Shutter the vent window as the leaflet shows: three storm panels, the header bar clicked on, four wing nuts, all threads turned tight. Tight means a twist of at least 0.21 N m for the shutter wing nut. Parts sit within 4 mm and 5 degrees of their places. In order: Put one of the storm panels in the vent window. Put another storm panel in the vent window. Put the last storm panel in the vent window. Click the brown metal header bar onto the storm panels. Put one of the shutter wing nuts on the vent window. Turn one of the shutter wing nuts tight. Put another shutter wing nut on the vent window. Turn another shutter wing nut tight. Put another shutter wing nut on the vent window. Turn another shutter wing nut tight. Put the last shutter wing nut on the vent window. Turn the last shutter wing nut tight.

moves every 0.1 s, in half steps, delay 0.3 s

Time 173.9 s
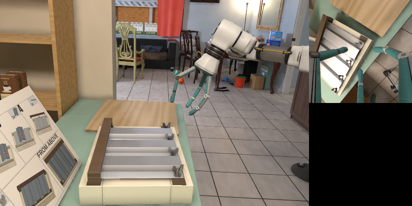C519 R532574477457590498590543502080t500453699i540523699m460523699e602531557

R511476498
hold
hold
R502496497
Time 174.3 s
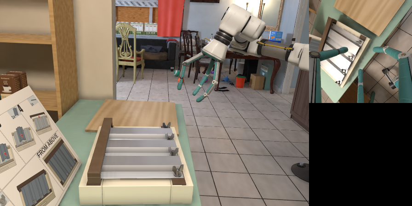C519 R536566477457591498590543502080t500453699i540523699m460523699e603527557

hold
hold
hold
hold
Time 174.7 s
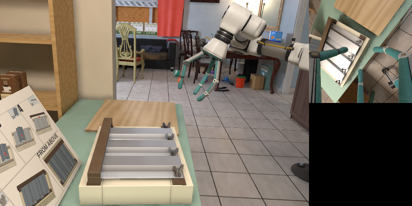C519 R536565477458591498591542502080t500453699i540523699m460523699e603526557

hold
hold
hold
hold
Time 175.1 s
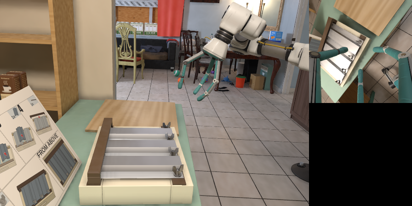C519 R536565477458591498591542502080t500453699i540523699m460523699e603526557

done
